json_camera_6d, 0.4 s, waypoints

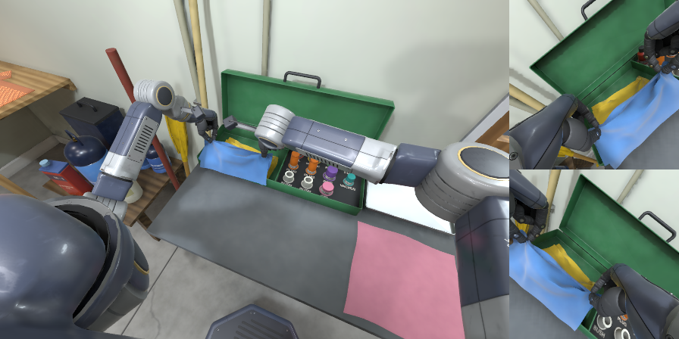R 30 -44 647, -10 62 78, 21 -75 63, 0, tips 16 49 121, 15 64 124, 6 45 63, -10 43 56, -22 42 51. L -143 -102 697, 8 68 73, -53 65 -54, 0, tips 14 -40 123, 16 -55 124, 6 -45 62, -11 -43 56, -22 -42 51. Base. Head 22 50. Camera 585, 0 -64 -77
{"right": {"position": [0.030, -0.044, 0.647], "rotation": [-0.971, -0.230, 0.057, 0.214, -0.749, 0.627], "gripper": 0.000, "thumb": [0.016, 0.049, 0.121], "index": [0.015, 0.064, 0.124], "middle": [0.006, 0.045, 0.063], "ring": [-0.010, 0.043, 0.056], "little": [-0.022, 0.042, 0.051]}, "left": {"position": [-0.143, -0.102, 0.697], "rotation": [0.842, 0.342, -0.417, -0.533, 0.648, -0.544], "gripper": 0.000, "thumb": [0.014, -0.040, 0.123], "index": [0.016, -0.055, 0.124], "middle": [0.006, -0.045, 0.062], "ring": [-0.011, -0.043, 0.056], "little": [-0.022, -0.042, 0.051]}, "base": [0.000, 0.000, 0.000], "head": [0.385, 0.872]}

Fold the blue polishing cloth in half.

{"right": {"position": [0.049, -0.063, 0.690], "rotation": [-0.971, -0.231, 0.057, 0.215, -0.750, 0.625], "gripper": 0.000, "thumb": [0.018, 0.063, 0.113], "index": [0.018, 0.045, 0.117], "middle": [0.006, 0.044, 0.063], "ring": [-0.010, 0.043, 0.056], "little": [-0.021, 0.042, 0.051]}, "left": {"position": [-0.126, -0.123, 0.739], "rotation": [0.843, 0.343, -0.415, -0.531, 0.652, -0.541], "gripper": 0.000, "thumb": [0.018, -0.060, 0.114], "index": [0.021, -0.034, 0.114], "middle": [0.006, -0.045, 0.062], "ring": [-0.011, -0.043, 0.056], "little": [-0.022, -0.041, 0.051]}, "base": [0.000, 0.000, 0.000], "head": [0.385, 0.872]}
